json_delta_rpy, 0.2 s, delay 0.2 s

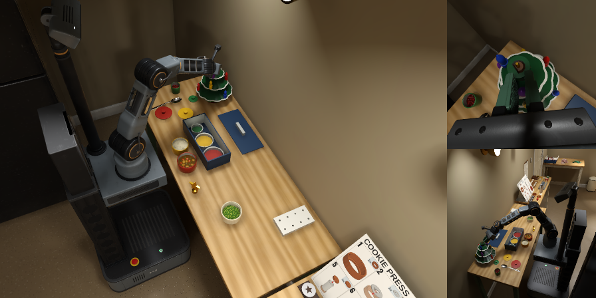R 597 293 229, 53 56 -63, 73 -69 0, 13. Base. Camera -54 -964 1397, 31 52 -79, 89 -45 6

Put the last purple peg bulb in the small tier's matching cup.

{"arm": {"position": {"x": 0.2, "y": 0.2, "z": -3.2}, "grip": 0.09}}
